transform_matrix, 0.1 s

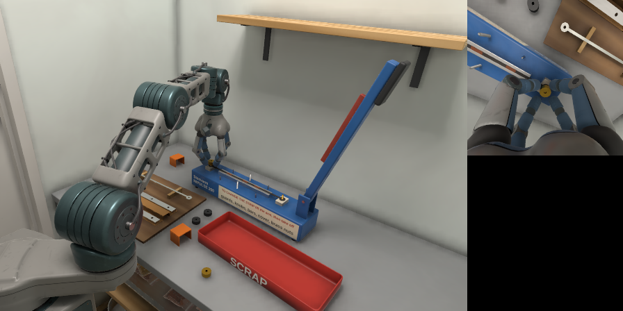R 668 32 105, 0 0 -100, 28 96 0, 30, tips 0 -25 157, 25 0 157, 0 24 157, -25 0 158. Base. Camera -69 -572 587, 74 51 -44, 60 -80 6
matrix: -0.959 0.282 0.004 0.668 0.282 0.959 0.000 0.032 -0.004 0.001 -1.000 0.105; gripper: 0.030; thumb: 0.000 -0.025 0.157; index: 0.025 0.000 0.157; middle: 0.000 0.024 0.157; ring: -0.025 0.000 0.158
base: 0.000 0.000 0.000

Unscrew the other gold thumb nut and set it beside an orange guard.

matrix: -0.789 0.614 0.004 0.668 0.614 0.789 -0.002 0.032 -0.004 0.001 -1.000 0.103; thumb: 0.000 -0.025 0.158; index: 0.024 0.000 0.157; middle: 0.000 0.025 0.157
